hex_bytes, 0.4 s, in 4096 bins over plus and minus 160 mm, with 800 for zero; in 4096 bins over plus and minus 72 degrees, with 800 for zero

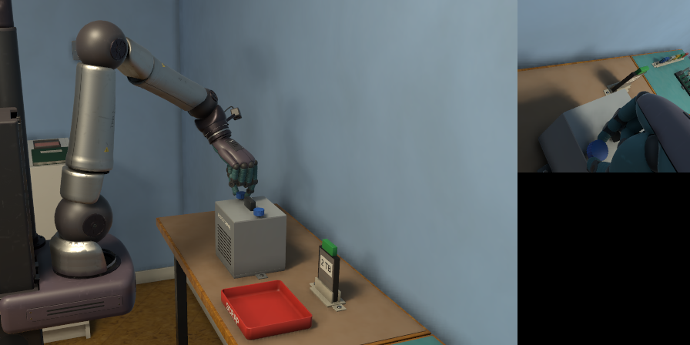R -35 490 1445, -1 100 1, 81 1 -59, 10, tips 16 29 124, 15 63 125, 7 44 65, -10 41 58, -21 40 52. Camera 1493, 0 29 96, 100 -1 0

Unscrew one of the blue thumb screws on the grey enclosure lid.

7FC7F18008067F4419FFF80080080080080080080180D7F87F480B7E97FB80D7F3
